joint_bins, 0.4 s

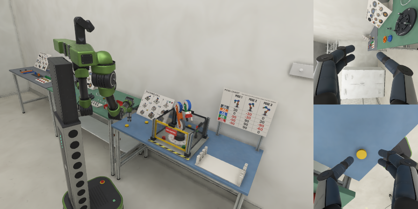R joints -42 23 67 12 -53 159, 501 185 880, -1 -3 -100, -51 -86 3, 55, tips 0 -37 146, 12 36 147, -12 36 147. L joints 77 -17 140 0 -77 0, 180 661 1175, 22 97 -7, -2 -7 -100, 49, tips 0 34 146, 12 -33 146, -12 -32 146. Torso joints 734. Base. Camera -379 -1315 1842, 58 70 -41, 79 -61 6

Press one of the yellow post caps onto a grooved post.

123 133 114 129 138 128 112 128 128 128 128 128 128 128 128 128 128 128 128 128 128 128 100 128 128 128 128 128 128 128 128 128 128 128 128 128
